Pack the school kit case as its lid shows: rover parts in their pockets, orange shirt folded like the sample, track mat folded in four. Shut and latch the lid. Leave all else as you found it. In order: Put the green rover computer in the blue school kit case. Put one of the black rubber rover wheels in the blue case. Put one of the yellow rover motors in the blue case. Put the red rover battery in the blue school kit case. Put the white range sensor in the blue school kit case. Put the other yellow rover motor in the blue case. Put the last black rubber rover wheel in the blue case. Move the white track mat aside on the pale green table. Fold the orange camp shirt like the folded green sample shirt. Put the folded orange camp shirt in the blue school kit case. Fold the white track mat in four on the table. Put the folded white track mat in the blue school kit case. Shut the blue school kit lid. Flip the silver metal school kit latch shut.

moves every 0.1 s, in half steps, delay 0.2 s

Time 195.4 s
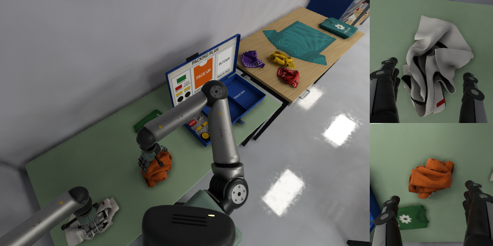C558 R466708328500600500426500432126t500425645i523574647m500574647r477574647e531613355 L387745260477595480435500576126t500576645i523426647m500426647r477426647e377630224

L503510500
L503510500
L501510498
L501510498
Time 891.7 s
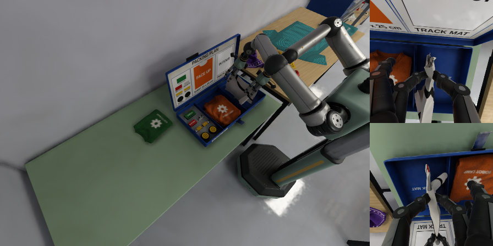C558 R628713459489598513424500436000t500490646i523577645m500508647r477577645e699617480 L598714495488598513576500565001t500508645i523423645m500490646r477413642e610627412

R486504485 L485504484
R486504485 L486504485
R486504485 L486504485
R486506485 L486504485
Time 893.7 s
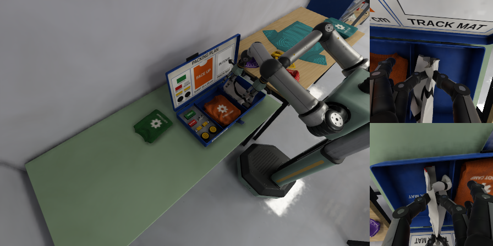C558 R630727461488599512424499435000t500490646i523577645m500508647r477577645e698625485 L601729498488599512576501564001t500508645i523423645m500490646r477413642e611635416

R524522515 L522520517
R522522517e514510518 L524524518499500502500
R524522518499500502500e515508516 L522524517
R522522517 L524522515500500503500
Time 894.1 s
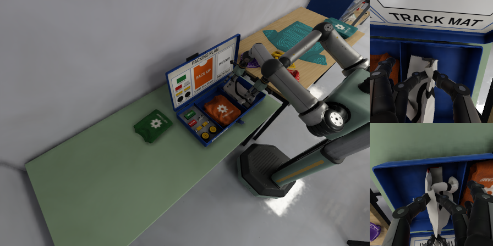C558 R635732465488599511424498435000t500490646i523577645m500508647r477577645e701628489 L605734502487599511576502564001t500508645i523423645m500490646r477413642e616639422

R524522518 L524522515
R521522516499500502500 L521520516499500502500
R519522514 L521520516
R521522516499500502500 L519522514
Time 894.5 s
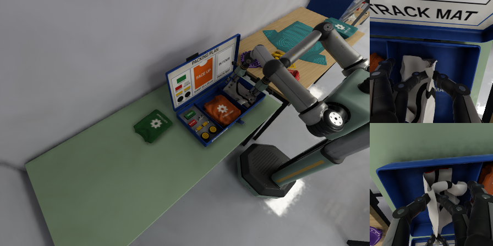C558 R639738470486599510424496435000t500490646i523577645m500508647r477577645e705630494 L610739506486598511576504565001t500508645i523423645m500490646r477413642e621643426

R519520514 L518520513
R519520512 L519520512499498502500
R519518512499500502500 L519518512
R516516512 L516516509500500503500
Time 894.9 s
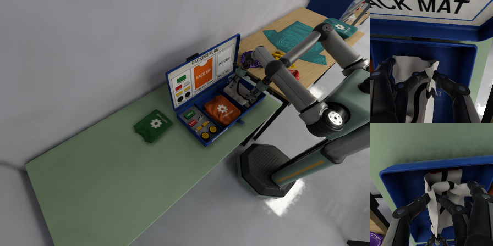C558 R644743473486598510424495435000t500490646i523577645m500508647r477577645e708633497 L614744509486599510576505565001t500508645i523423645m500490646r477413642e627648431

R513512510 L512514507e520530513
R511512506 L511510506
R509512504 L509512504
R511512506 L509512504
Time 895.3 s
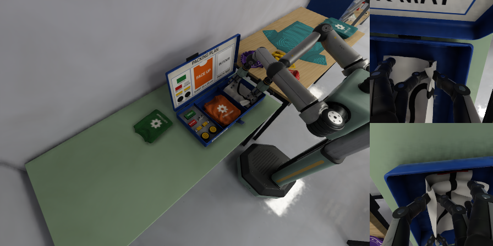C558 R646746476485598509424494435000t500490646i523577645m500508647r477577645e711635500 L617748512485598510576505565001t500508645i523423645m500490646r477413642e632653433

R510510507 L512510504
R510510507 L510508503
R511510506 L509508502
L503504500
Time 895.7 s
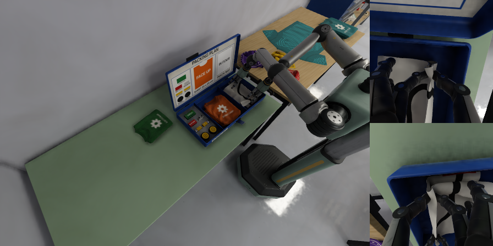C558 R649749478485598509424494435000t500490646i523577645m500508647r477577645e712637502 L619751514485598510576505565001t500508645i523423645m500490646r477413642e635656435

hold
hold
hold
hold
R501500498
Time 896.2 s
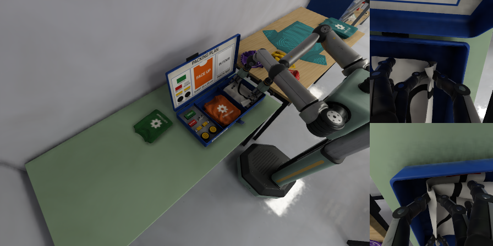C558 R649750478485598509424494435000t500490646i523577645m500508647r477577645e713637502 L619751514485598510576505565001t500508645i523423645m500490646r477413642e637657435

L500496493
hold
hold
hold
hold
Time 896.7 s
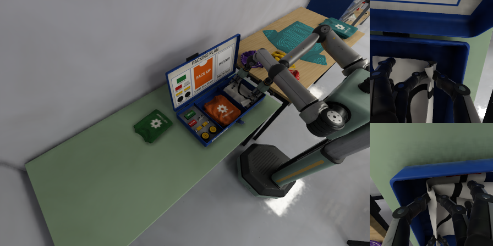C558 R649750478485598509424494435000t500490646i523577645m500508647r477577645e713637502 L619751514485598510576505565001t500508645i523423645m500490646r477413642e636657435

hold
R500498497t500509496i500503499m500487494r500503499 Lt500486493i500497499m500523489r500496497
Rt500504498i500512494m500493497r500511494 Lt500493496i500488494m500514494
R500498497t500498499i500518490m500501499r500518490 Lt500502499i500485492m500503499r500490493
Rt500496499i500514492m500503499r500517490 Lt500504500i500482489m500499500r500483487
Ri500512491m500504499r500513491 Lt500504501i500485489m500499501r500485488
Rr500508493 Lt500503501m500499501r500492493
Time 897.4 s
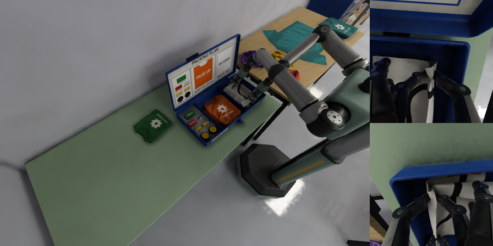C558 R649750478485598509424494435002t500489645i523592638m500509647r477592638e713637502 L619751514485598510576505565003t500511645i523410639m500490646r477409639e636657435

Ri500506495m500501500 Lt500502500
Ri500504496 Lt500501500i500496496r500497497
R500498497t500498500m500502500 L499498494t500502500i500496496m500498500
Ri500501499r500503498
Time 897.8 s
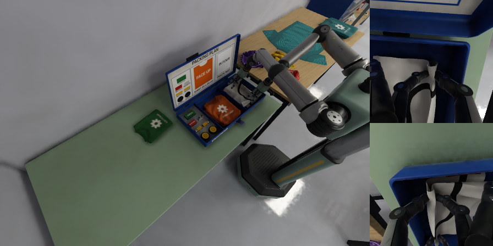C558 R649750478485598509424494435008t500487645i523601630m500512646r477599632e713637502 L619751514485598510576505565008t500514645i523401632m500488647r477400632e636657435

hold
Ri500503498r500503497
R500498497t500497500i500503497m500502500 Lt500502500m500498500
Ri500502498m500502500 L499498494
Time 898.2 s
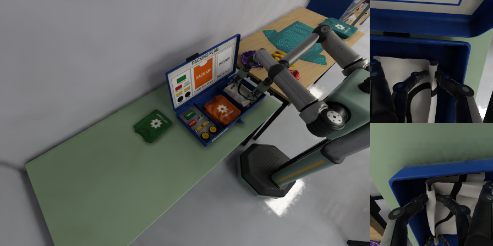C558 R649750478485598509424494435011t500485645i523601631m500513646r477601631e713637502 L619751514485598510576505565011t500515645i523401632m500487647r477400631e636657435

Ri500501499
hold
hold
hold
